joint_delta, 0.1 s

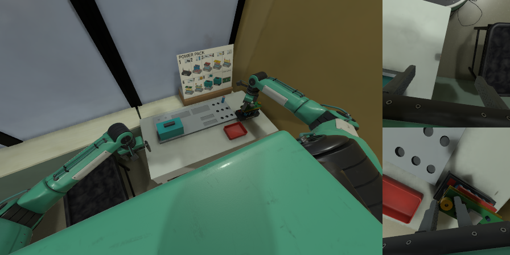R joints 18 64 -23 83 65 -85 147, 516 -603 855, 0 -1 -100, 60 -80 1, 29. L joints 43 34 -68 110 52 -96 67, 473 122 845, 0 0 -100, 0 100 0, 110. Torso joints 716. Base. Camera 119 -31 1494, 50 -23 -83, -41 -91 0

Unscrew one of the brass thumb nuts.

R501499499498500500498471
